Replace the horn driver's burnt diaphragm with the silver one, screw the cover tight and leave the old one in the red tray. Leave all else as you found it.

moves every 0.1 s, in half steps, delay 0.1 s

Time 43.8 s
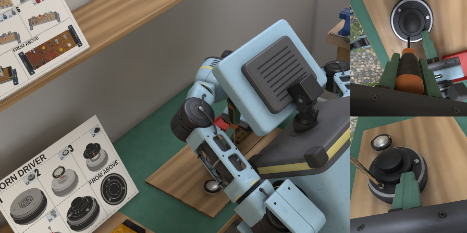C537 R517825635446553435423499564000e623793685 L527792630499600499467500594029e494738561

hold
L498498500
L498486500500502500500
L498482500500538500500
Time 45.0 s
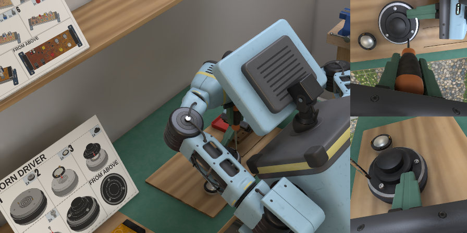C537 R517825635446553435423499564000e623793685 L528790623499600501596500527029e486746559

L486500473498618500500
L482500477500618500500
L478500478500618498500
L475502482498618498500
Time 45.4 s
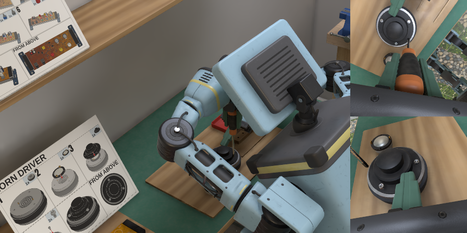C537 R517825635446553435423499564000e623793685 L524790618500600501583500444029e480753556

L473502488498616500500
L474500494500614500500e487518491
L476500498500614498500
L480500501500612498500
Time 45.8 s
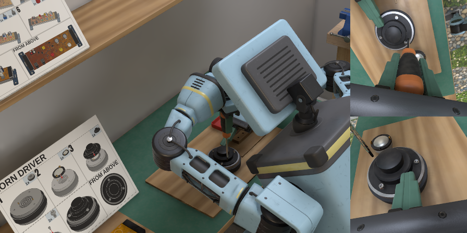C537 R517825635446553435423499564000e623793685 L519790616501600500513500401029e477758554

L482502503500614500500
L486500503500616500500
L492500501498616500500
L494502502498618500500
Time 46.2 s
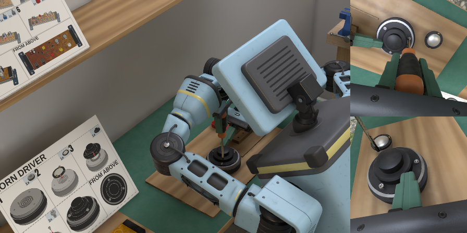C537 R517825635446553435423499564000e623793685 L516790616501600499434500425029e477762555

L496506502500620500500
L498508502500618500500
L500510500500620500500e500512504
L500508502500592500500
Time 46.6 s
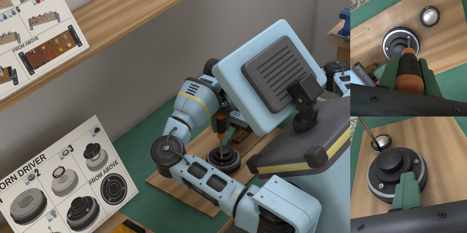C537 R517825635446553435423499564000e623793685 L516791616500600499400500504029e477766557

L500504502500546500500
hold
hold
L498510500498500498500e496498496
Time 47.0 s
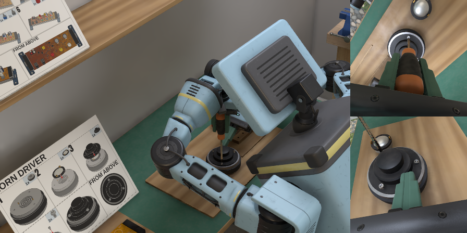C537 R517825635446553435423499564000e623793685 L516792616499600499403500524029e477767557

L498516498498492498500e495498492
L498512498500452500500e494496494
L500510500500408500500e495492490
L500510502498384500500
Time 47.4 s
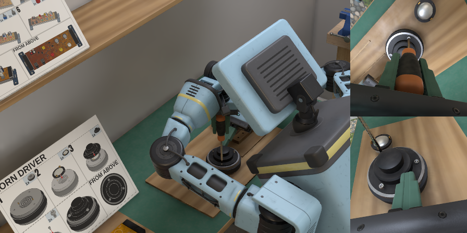C537 R517825635445553435423499564000e623793685 L516793616500600499400500490029e476765555

L500510502498380500500
L500510500500380500500
L500510500500378498500
L500508502500378498500
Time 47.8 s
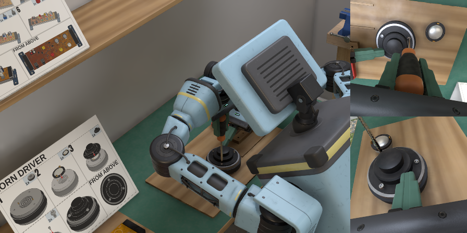C537 R517825635446553435423499564000e623793685 L516793616501600500444500417029e476762554

L500508502500380500500e499484492
L500508502500380500500e499480490
L500508502500378498500e499480490
L500508502500380498500
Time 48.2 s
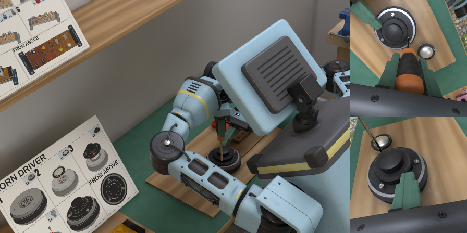C537 R517825635446553435423499564000e623793685 L516793616501600500529500404029e476757552

L500508502500380500500
L502508502500380500500
L500508502500380500500
L500508502500378500500
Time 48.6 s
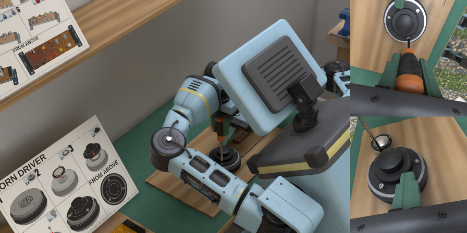C537 R517825635446553435423499564000e623793685 L516793616500600501592500461029e476753551

L500508502500378500500e503476488
L500508502500380500500e507472490
L500508502500380500500
L500508502500380500500
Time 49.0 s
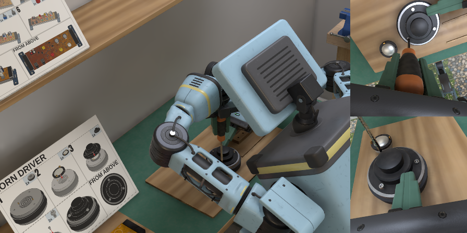C537 R517825635446553435423499564000e623794685 L516793616499600500588501547029e478747549

L500508500500380500500
L500508500500380500500
L500508500500380500500
L500508502500380500500e516468495
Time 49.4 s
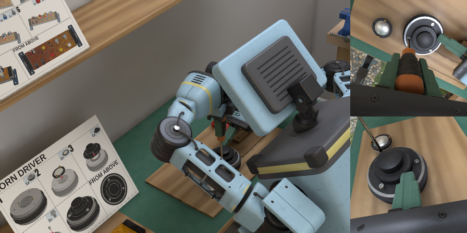C537 R517825635446553435423499564000e623793685 L516793616499600500520500598029e480742548

L500508502498386500500
L500508502498428500500
L500508500500472500500
hold
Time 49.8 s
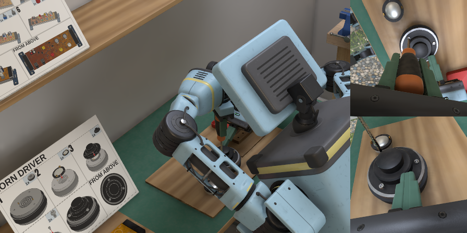C537 R517825635446553435423499564000e623794685 L516793616499600499467500594029e482737547

hold
L498500502
L498492502498510498500
L498490502498550500500
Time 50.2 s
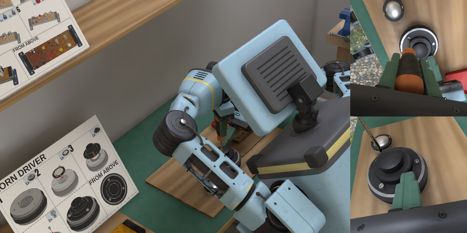C537 R517825635446553435423499564000e623794685 L515793616500600499469501595029e482738547

L500494502500594500500
L500500502500616498500
L498500500500622498500
L498500502500622500500e490524505
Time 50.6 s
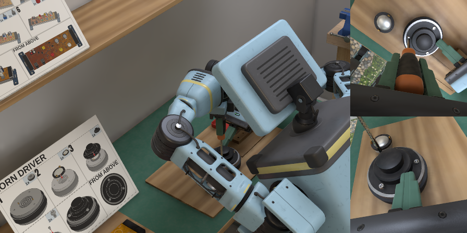C537 R517825635446553435423499564000e623794685 L515792616499600499545501590029e479744548

L500500502500622500500
L500502502500620498500
L500502502500620498500
L500500500500622498500
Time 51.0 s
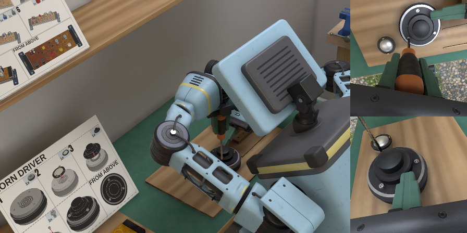C537 R517825635446553435423499564000e623793685 L515792616499600500598500521029e477749550

L500500500500622498500e494522506
L500500502500620498500
L500500502500622500500
L500502502500622498500
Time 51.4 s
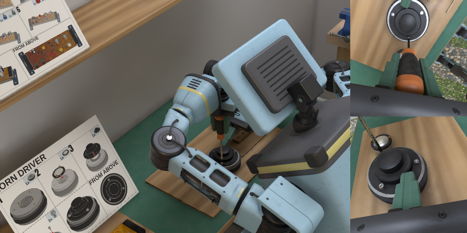C537 R517825635446553435423499564000e623793685 L516792616500600501578500437029e476755551

L500502500500622498500
L500502500500620498500
L500500500500620500500e500516506
L498500502500620500500
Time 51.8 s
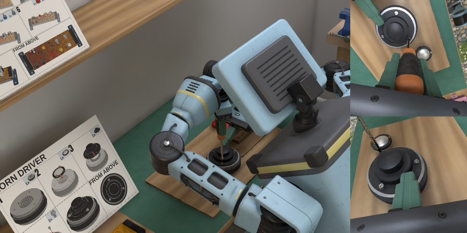C537 R517825635446553435423499564000e623793685 L516792616501600500499500400029e476760553

L498500502500620498500
L500500500500620498500
L500500500500622500500
L500500500500622500500e503510508
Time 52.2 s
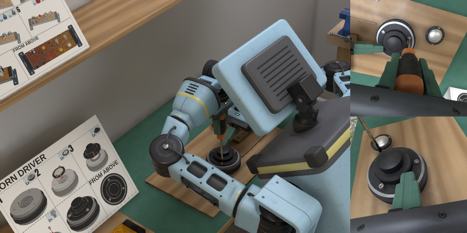C537 R517825635446553435423499564000e623793685 L516792616501600499422500438029e476764555

L498500502500614500500
L498500502500572500500
L500502502500528500500
hold
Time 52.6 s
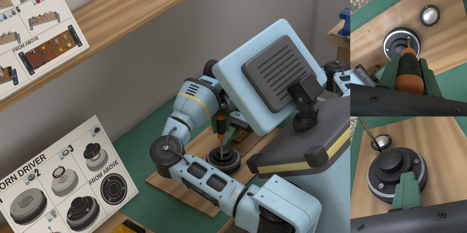C537 R517825635446553435423499564000e623793685 L516792616500600499401500488029e476765556

hold
L498508500e498494496
L496516500500492500500e495496492
L496512500500450500500e495490490
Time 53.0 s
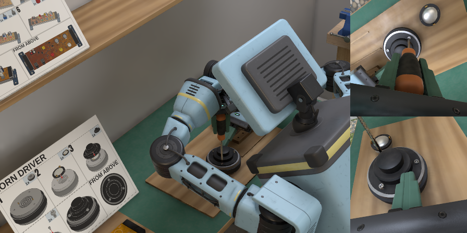C537 R517825635446553435423499564000e623793685 L515793616501600499401500486029e476764555

L500508500498406500500
L500508502498384500500
L500508502498378500500
L500508502500376500500
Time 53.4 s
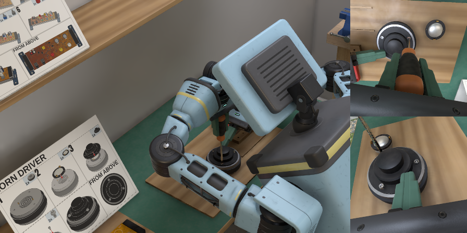C537 R517825635446553435423499564000e623793685 L515793616501600499439500421029e476761554

L500508500500376500500
L500508502500376500500e499482490
L500508502500378500500e501476490
L500508502500378500500
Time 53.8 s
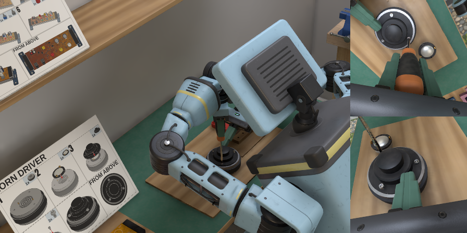C537 R517825635446553435423499564000e623794685 L515793616501600500524500403029e476757552

L500508502500378500500
L500508502500376500500
L500508502500378500500
L498508502500378502500e505474490
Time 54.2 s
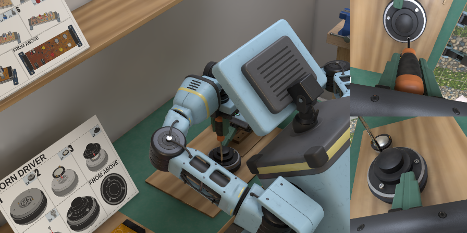C537 R517825635446553435423499564000e623793685 L515793616500600500591500458029e476752550

L498508502500378502500e507470490
L498508502500378502500
L498508502500378502500
L498508502500376502500
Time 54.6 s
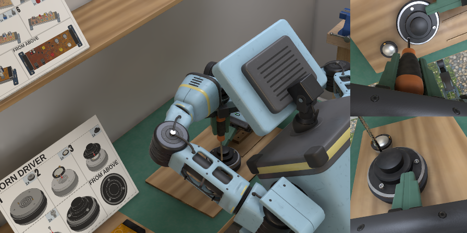C537 R517825635446553435423499564000e623793685 L515793616500600500590500544029e478746549

L498508502500376502500
L498508502500378502500e515468493
L498506502500378502500e517464493
L498506502498376502500
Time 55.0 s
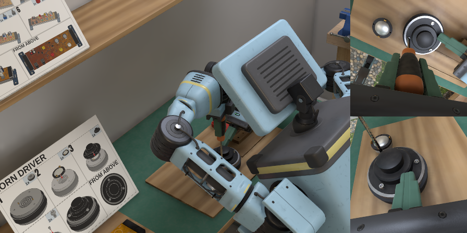C537 R517825635446553435423499564000e623793685 L515793616500600500521500598029e481740547

L498506502498386504500
L498506500500428504500
L498506500500472502500
hold
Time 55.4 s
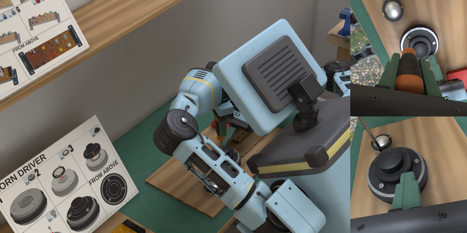C537 R517825635446553435423499564000e623793685 L515793616500600499467500594029e483736546

hold
L498500502
L500492500500508502500
L500492500500550500500
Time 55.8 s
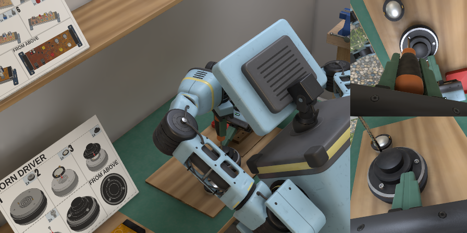C537 R517825635446553435423499564000e623793685 L515792616500600499469501595029e483736546

L500496500500594500500
L498500502498616500500
L498500502500622500500e487528507
L500500502500622498500
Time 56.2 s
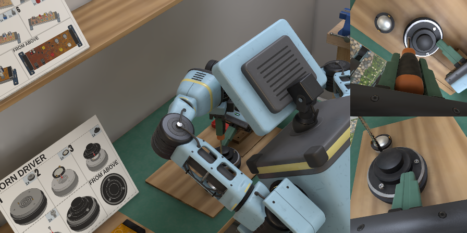C537 R517825635446553435423499564000e623793685 L515792616499600499545501589029e480742548

L500500502500620498500
L500502502500620498500
L500502502500620498500e492524505
L500500500500622500500
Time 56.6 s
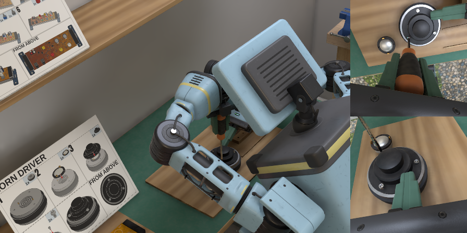C537 R517825635446553435423499564000e623793685 L515792616500600500598500521029e478748549

L500500500500622500500
L500502502500622498500
L500500502500620498500
L498500500500620498500
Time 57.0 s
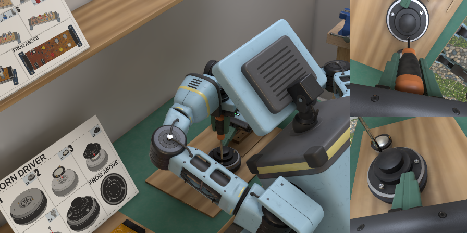C537 R517825635446553435423499564000e623793685 L515792616500600501578500437029e476754551

L500502500500622500500e498518506
L500502502500622500500
L500500502500622500500
L500500502500620498500
